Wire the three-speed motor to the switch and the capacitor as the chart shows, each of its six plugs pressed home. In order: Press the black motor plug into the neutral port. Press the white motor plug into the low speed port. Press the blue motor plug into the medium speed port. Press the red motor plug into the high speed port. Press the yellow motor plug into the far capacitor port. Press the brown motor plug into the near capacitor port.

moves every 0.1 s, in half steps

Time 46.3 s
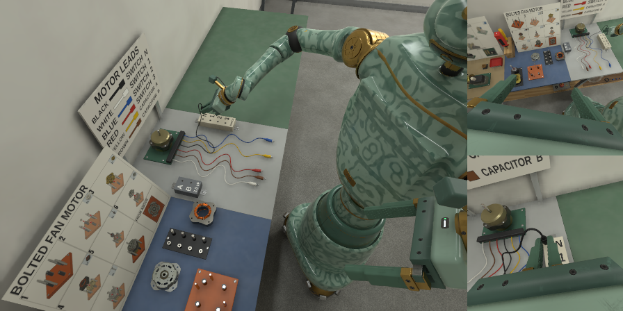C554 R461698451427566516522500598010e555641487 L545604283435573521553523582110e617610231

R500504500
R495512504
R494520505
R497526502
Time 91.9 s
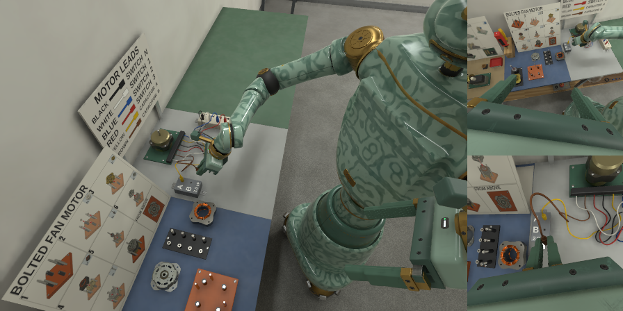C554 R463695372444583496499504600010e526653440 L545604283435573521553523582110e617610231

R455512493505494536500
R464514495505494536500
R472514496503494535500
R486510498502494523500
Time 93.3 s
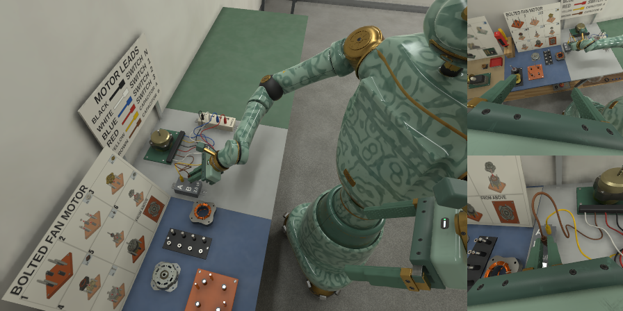C554 R456704371424565496494500600010e530659438 L545604283435573521553523582110e617610231

R503526500
R503526500e501502494
R503530500
R503530500
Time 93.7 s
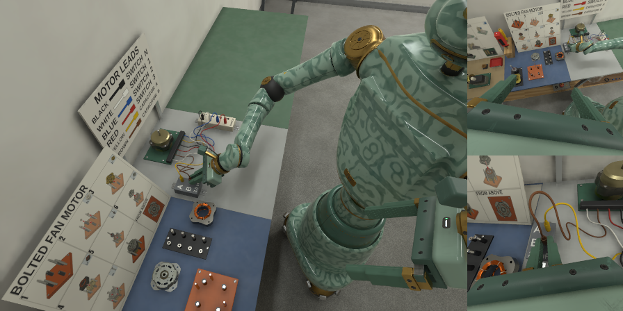C554 R456708371423563496494500600010e530660437 L545604283435573521553523582110e617610231

hold
R503520500
hold
hold
R503508500
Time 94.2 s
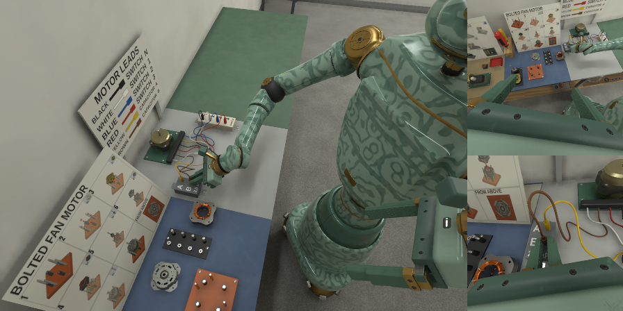C554 R456709371422563496494500600010e530660437 L545604283435573521553523582110e617610231

R503498500
R502496499
hold
hold
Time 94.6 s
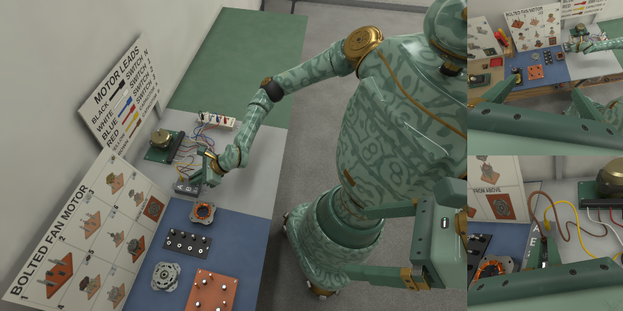C554 R455709371424565496494500600010e530660437 L545604283435573521553523582110e617610231

hold
R503498500500500500530
hold
R503500500
R504498499
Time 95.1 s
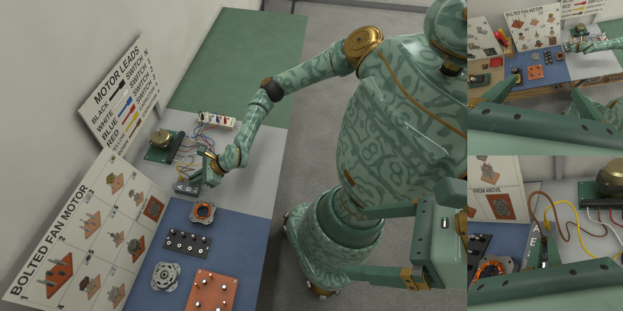C554 R455709371424565496494500600010e530660437 L545604283435573521553523582110e617610231

R517488500
R532472503
R546458505
R552446503e505498526
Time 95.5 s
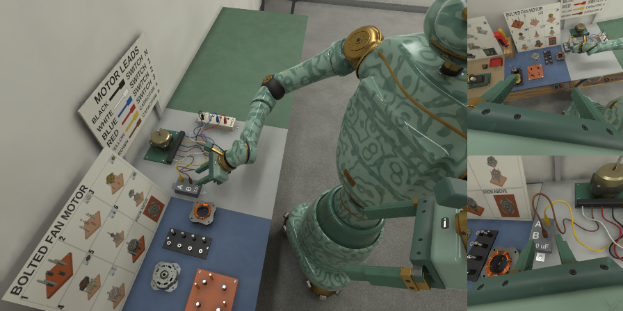C554 R463702372424565495494500600040e532661441 L545604283435573521553523582110e617610231

R557438503e502496523
R556434505e504498519
R555434504e507502512
R548436504e505502506
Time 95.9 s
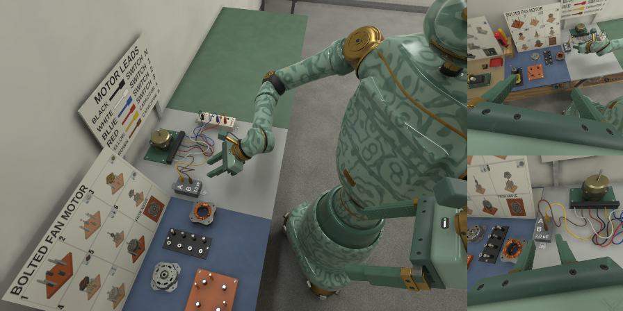C554 R475689372424565495494500600040e533660445 L545604283435573521553523582110e617610231

R540444503e503502500
R530456503e500504497
R518474501e499502496
hold
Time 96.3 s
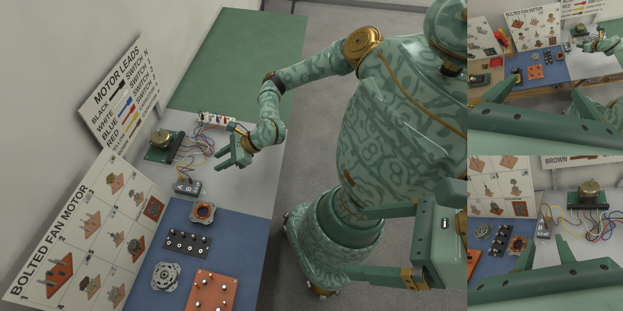C554 R480681373424565495494500600040e533661446 L545604283435573521553523582110e617611231

hold
hold
hold
hold
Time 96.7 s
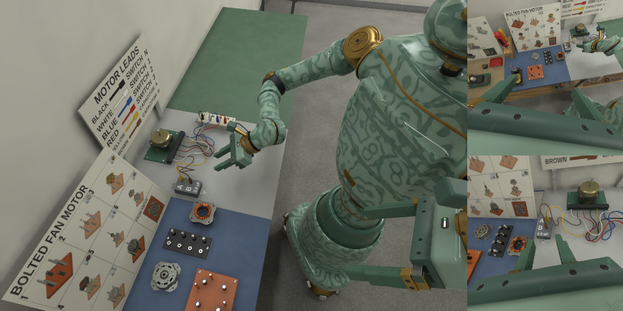C554 R480681373424565496494500600040e533660445 L545604283435573521553523582110e617610231

hold
hold
hold
hold
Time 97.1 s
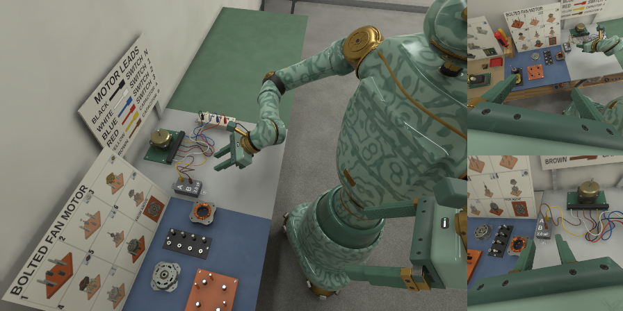C554 R480681373424565496494500600040e533660445 L545604283435573521553523582110e617610231

done
